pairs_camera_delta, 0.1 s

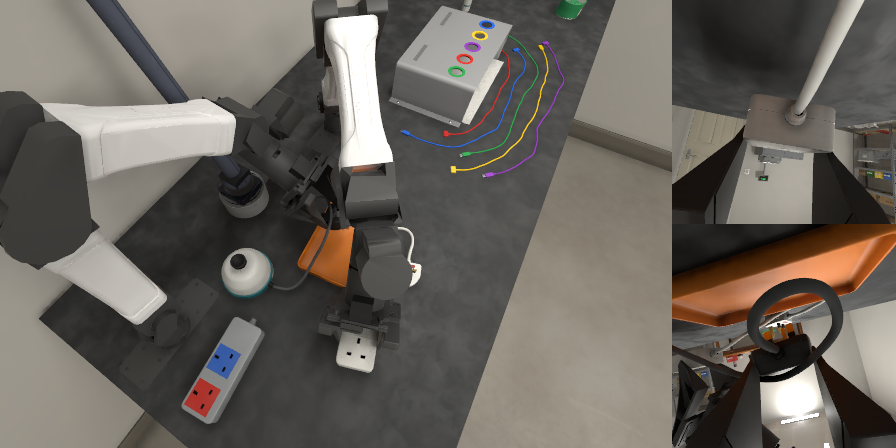R -13 -20 610, 78 57 25, 47 -80 37, 50. L 38 187 521, -12 96 25, 97 16 -16, 59. Camera 1413, -3 -48 -88

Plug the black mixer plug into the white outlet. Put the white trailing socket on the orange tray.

R: position x=-11 y=-8 z=-29 rotation rx=+0.2 ry=-2.2 rz=-2.5 grip=-10 | L: position x=+0 y=-26 z=-5 rotation rx=-0.4 ry=+4.3 rz=+5.4 grip=-5
